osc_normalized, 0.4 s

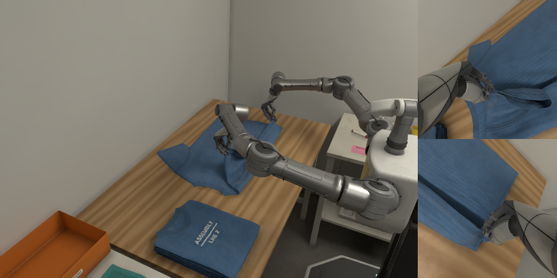R 643 -554 70, -46 1 -89, 89 -1 -46, 0, tips 19 54 130, 25 63 136, 7 59 134, -11 54 131. L 724 -57 125, -24 1 -97, -97 4 24, 0, tips 21 -62 127, 30 -65 137, 6 -47 130, -11 -51 131. Base. Camera 205 1239 1073, 36 -76 -54, -90 -43 -1

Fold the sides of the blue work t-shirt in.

[0.046, -0.001, -0.031, -0.001, 0.053, -0.003, 1.00, 0.000, 0.000, 0.000, 0.000, 0.000, 0.000, 0.000, 0.000, 0.000, 0.000, 0.000, 0.000, 0.110, -0.001, -0.117, -0.008, 0.023, 0.022, 1.00, 0.000, 0.000, 0.000, 0.000, 0.000, 0.000, 0.000, 0.000, 0.000, 0.000, 0.000, 0.000, 0.000, 0.000, 0.000]
